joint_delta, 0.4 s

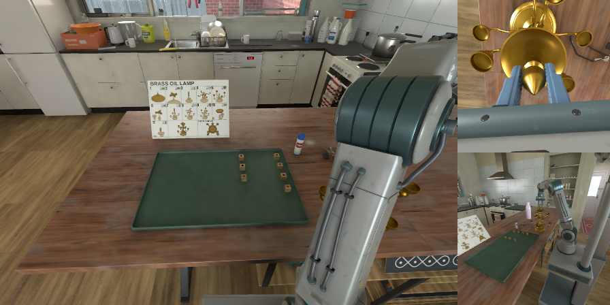R joints 6 22 -46 78 16 86 -156, 451 -313 1206, 1 0 -100, 97 25 1, 28. Torso joints 521. Base. Camera 9 149 1542, 76 0 -65, -1 -100 0

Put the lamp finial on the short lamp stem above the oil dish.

R499499501510499490501472 B500500500
